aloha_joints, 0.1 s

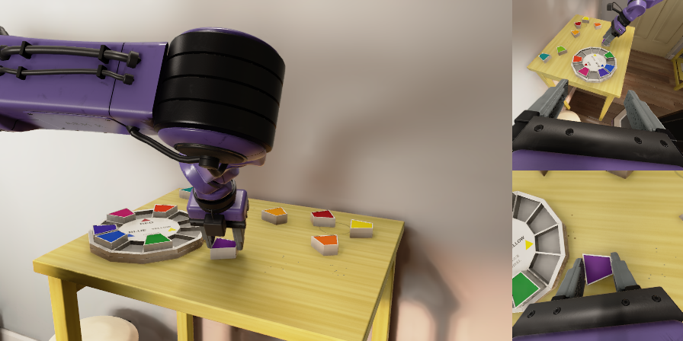R joints 81 104 73 127 46 45 21, 429 -425 34, 54 4 -84, 6 -100 0, 44. L joints 111 58 71 119 127 45 -68, 448 36 250, 4 -83 -56, -100 1 -10, 94. Torso joints 707. Camera -326 -632 382, 95 19 -27, 20 -98 0
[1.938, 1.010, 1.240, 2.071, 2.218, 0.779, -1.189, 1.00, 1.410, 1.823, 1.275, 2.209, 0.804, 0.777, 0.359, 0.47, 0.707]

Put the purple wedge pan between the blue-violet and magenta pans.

[1.939, 1.011, 1.240, 2.072, 2.218, 0.779, -1.189, 1.00, 1.441, 1.866, 1.353, 2.259, 0.869, 0.882, 0.271, 0.42, 0.707]
